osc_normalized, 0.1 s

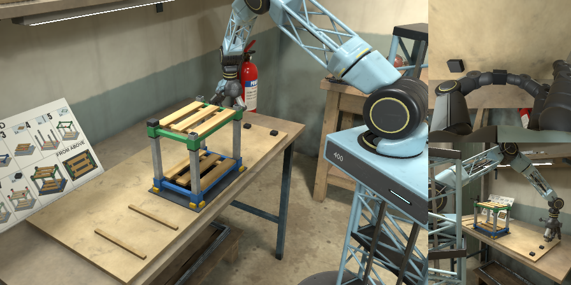R 156 -762 50, 0 -2 -100, 48 -88 1, 20, tips 0 -23 156, 30 112 167, 0 21 158, -30 108 170. Base. Camera 831 584 718, -36 -81 -47, -91 41 -2

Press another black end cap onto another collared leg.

[0.060, 0.072, 0.103, -0.081, -0.016, -0.001, 0.93, 0.000, 0.000, 0.000, 0.000, -0.014, 0.010, 0.000, 0.000, 0.000, 0.000, 0.000, 0.000, 0.000, 0.000, 0.000]
